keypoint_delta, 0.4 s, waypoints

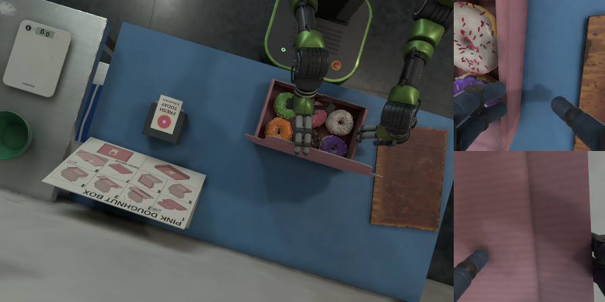R 202 1108 50, -8 15 -99, -5 -99 -15, 89, tips 0 -51 146, 12 56 147, -12 54 147. L 470 1306 82, -27 95 -13, 93 23 -29, 45, tips 0 31 146, 12 -32 145, -12 -30 147. Base. Camera 1377, 0 100 3, 100 0 0

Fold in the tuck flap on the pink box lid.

R504543512491383476507478524t500525497i500477500m500477500 L498508501500498501508502499t500500500i500506503m500500500 B500500500
